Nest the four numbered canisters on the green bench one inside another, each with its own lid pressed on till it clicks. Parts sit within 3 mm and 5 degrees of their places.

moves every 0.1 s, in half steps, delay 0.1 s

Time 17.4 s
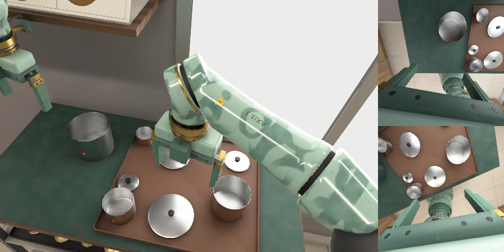C546 R505616327500600499591500460110e552567271 L411607367499600500591500459110e347572341

hold
B501502505
B502507519
R497500500 L497500500 B503514537
B504519552
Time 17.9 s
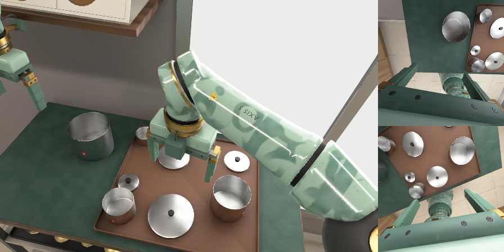C546 R500616330500600500593500463110e550567275 L406607367499600500593501462110e344572340

B504523562
R498498499 B505524564
B505523561
B504519552
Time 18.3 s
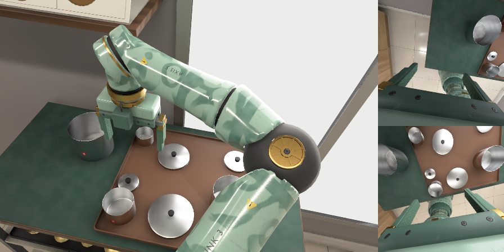C546 R473616347500600499598500480110e533567300 L373607366500600500598500479110e319572329

B503514537
B502507519
hold
hold
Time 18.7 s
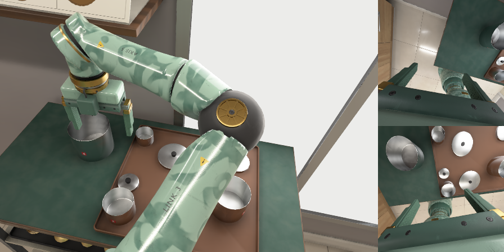C546 R457616353501600499599499489110e520567315 L357607363500600500599500488110e303572320

hold
hold
hold
hold
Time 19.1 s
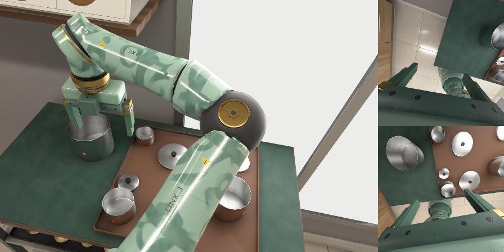C546 R458616353500600500599500489110e520567315 L357607363500600500599500488110e303572320

R496508505500514500460
R489520514500528500460
R483530522500534500460
R480536525500534500467
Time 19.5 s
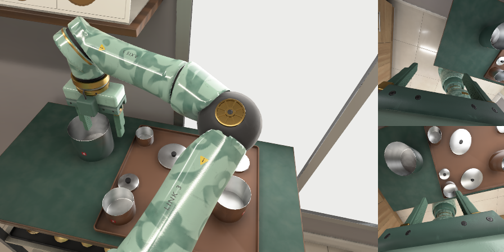C546 R457619355500600499597499476066e519568316 L357607363500600500599500488110e304572320

R478544528500532500500
R476548534502532501500
R474550536502534501500
R474550536502534501500
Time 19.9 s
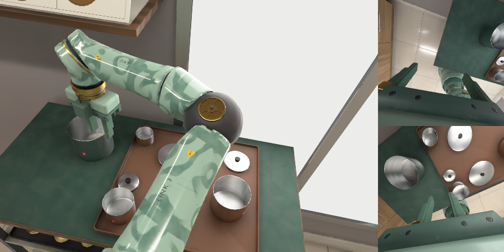C546 R452629362500600499588500453037e514574322 L357607363499600500599500488110e304572320

R473548537503534500500
R472546539501534498500
R471540540500534500500
R469534539502532501500
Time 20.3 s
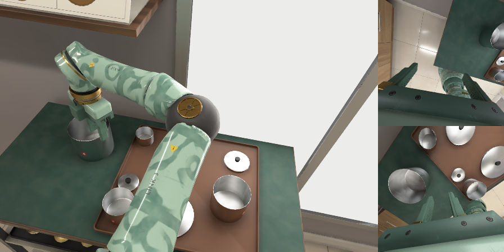C546 R446639370501600499574499432037e506580328 L357607363499600500599501488110e304572320

R472524536502532501500
R478514531502534501500
R484508523503534500500
R488504516503530500500
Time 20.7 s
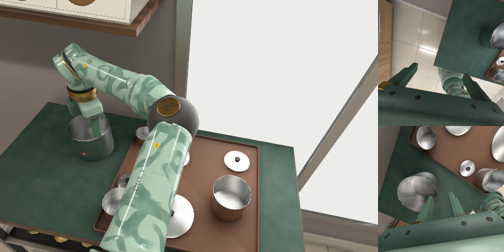C546 R440644378500600499554499416037e498585332 L357607363499600500599500488110e304572320

R494500508502520501500
hold
hold
hold
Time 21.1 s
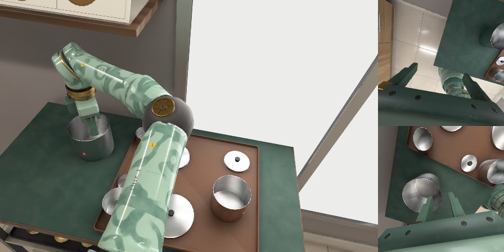C546 R439645379500600500544500410037e496586333 L357607363499600500599500488110e304572320

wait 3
R498498499
hold
R500498497
R500498497
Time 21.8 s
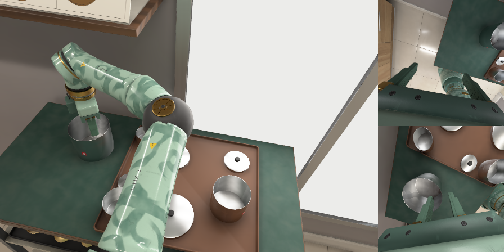C546 R439645379500600500544500410037e496586333 L357607363500600500599500488110e304572320

hold
R498502499
R492522497
R488546496
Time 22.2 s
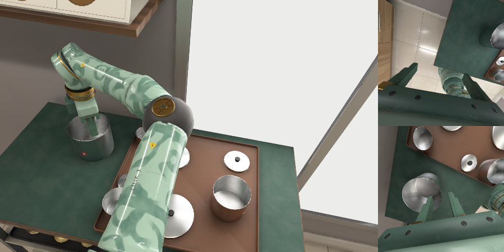C546 R439645379500600500544500410037e496586333 L357607363500600500599500488110e304572320

R490570497500500497500
R493580499
R496570499
R498550499
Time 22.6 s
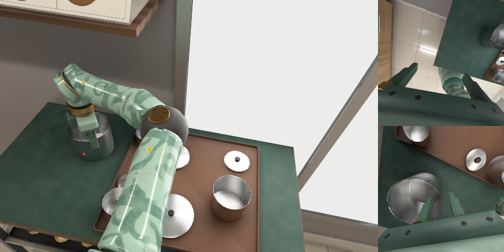C546 R436660378501600500544499410037e494593335 L357607363500600500599500488110e304572320

R500526497
hold
hold
R500498500500500500463
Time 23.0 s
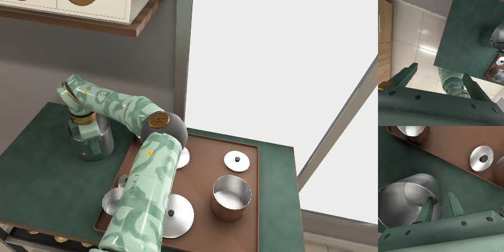C546 R436665378501600500544499410037e494598335 L357607363500600500599500488110e304572320

hold
hold
hold
R501496498
R499484494
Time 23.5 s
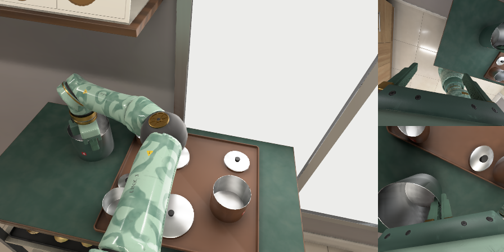C546 R436665378501600500544500410004e494598335 L357607363500600500599500488110e304572320

R500472484
R495472458
R492480430
R490492413e536502490
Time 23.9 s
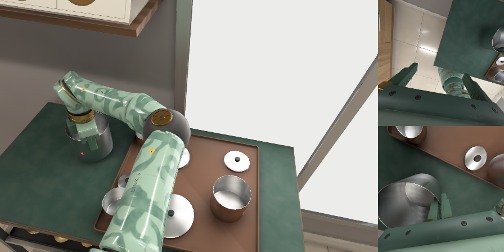C546 R436661374501600500544499410005e496595335 L357607363500600500599500488110e304572320

R489502407
R489506423
R494504449
R495502473
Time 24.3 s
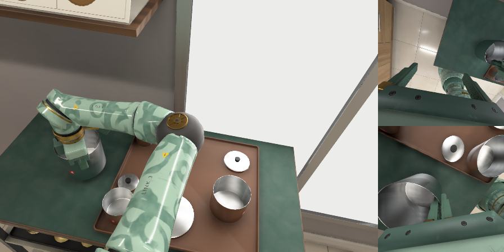C546 R434661357501600500544500410005e502595333 L357607363500600500599500488110e304572320

hold
R500498497
hold
hold
R500496500503500500500
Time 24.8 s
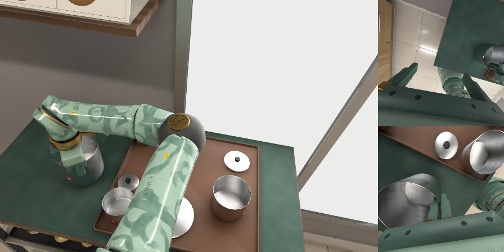C546 R434662353501600499544499410005e502596333 L357607363500600500599500488110e304572320

hold
hold
R500510500502500501500
R500522500
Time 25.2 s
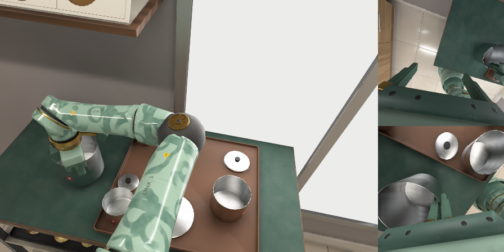C546 R433662354501600500544500410005e502596333 L357607363500600500599500488110e304572320

R501518498
R501508498500500500532
hold
R498502499
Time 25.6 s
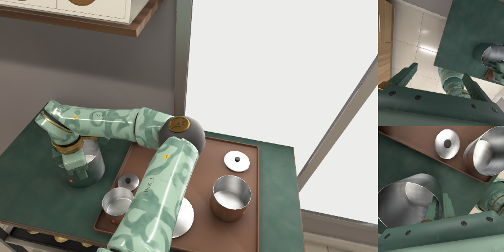C546 R434665354501600500544500410012e502598333 L357607363500600500599500488110e304572320

hold
R500498500
R501486498
R501470498
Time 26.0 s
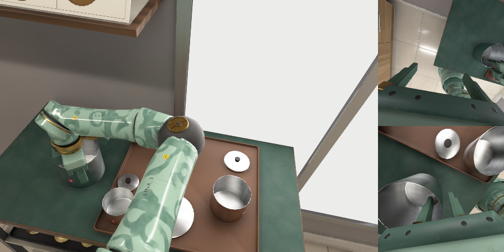C546 R433665354501600500544499410037e502598333 L357607363500600500599500488110e304572320

R500448497
R501434498
R513442500
R530460501
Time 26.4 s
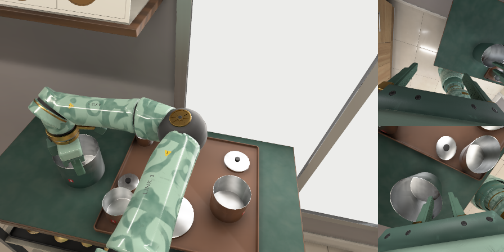C546 R434654354501600500544500410037e503592332 L357607363500600500599500488110e304572320

R559478503
R586490507
R603506508
R601522508
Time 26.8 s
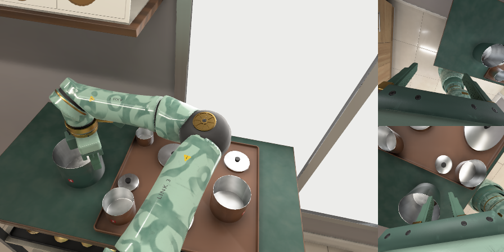C546 R448650355501600500544500410037e513588327 L357607363500600500599500488110e304572320

R579544506500500500500
R553562504
R527562501
R510546500
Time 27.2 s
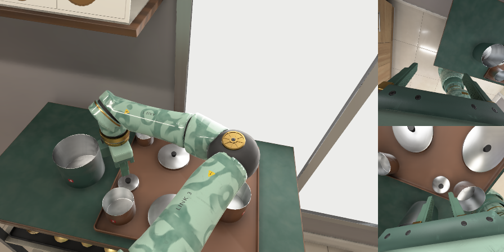C546 R463661356500600500544500410037e525593321 L357607363500600500599500488110e304572320

R500524500
hold
hold
R501498498
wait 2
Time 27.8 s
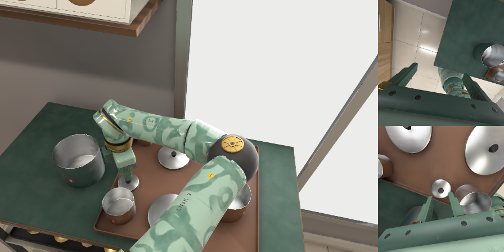C546 R464665356501600500544500410037e526596321 L357607363500600500599500488110e304572320

hold
R500526500
R503554500
R503560500
R501546498
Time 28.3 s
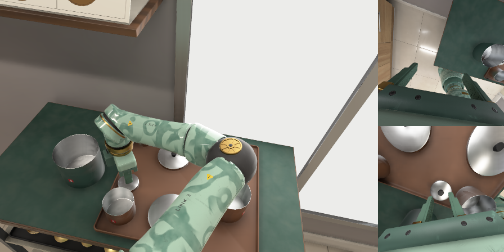C546 R464669356501600500544500410037e525599321 L357607363500600500599500488110e304572320

R498526499
hold
hold
R501498498500500500464
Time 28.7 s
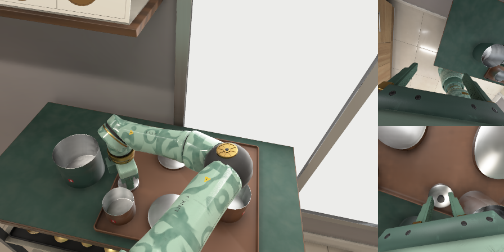C546 R464677356501600500544500410037e525603322 L357607363500600500599500488110e304572320

hold
hold
hold
R500496500
